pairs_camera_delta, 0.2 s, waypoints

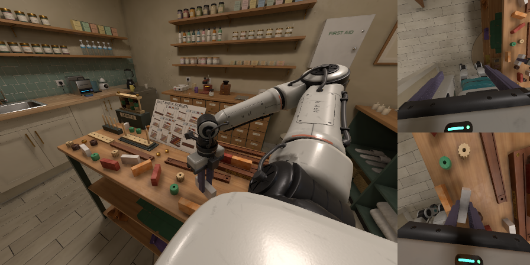R 26 208 515, 0 88 48, 79 -29 54, 25. L -299 43 -14, 0 88 48, 46 -43 78, 128. Base. Head -63 29. Camera 522, 0 -88 -48

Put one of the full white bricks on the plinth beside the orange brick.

R: position x=+30 y=-27 z=+8 rotation rx=-0.2 ry=+0.4 rz=+0.0 grip=-25 | L: position x=+0 y=+0 z=+0 | base forward=+0 left=+0 turn_left=+0.0 | head pan=+0.3 tilt=+0.1
